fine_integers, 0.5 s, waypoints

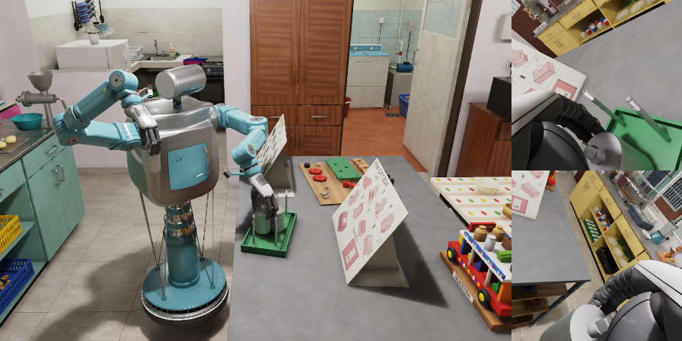R 488 -332 394, 0 0 -100, 100 -1 0, 48, tips 15 13 125, 23 75 126, 6 75 126. L 665 -13 119, 0 0 -100, -99 -12 0, 47, tips 15 -15 125, 24 -77 126, 7 -78 125. Base. Camera 1625 -854 854, -70 59 -41, 65 76 -1
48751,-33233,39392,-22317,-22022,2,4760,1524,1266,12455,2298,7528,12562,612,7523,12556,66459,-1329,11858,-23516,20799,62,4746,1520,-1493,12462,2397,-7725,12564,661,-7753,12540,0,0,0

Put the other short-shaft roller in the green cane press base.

48579,-33178,39782,-22340,-22000,-26,3277,1763,4689,11620,2092,5719,12160,582,5802,12008,66418,-1346,11011,-23509,20799,32,3276,1769,-4898,11560,2144,-5925,12167,626,-6091,12028,-6,6,1
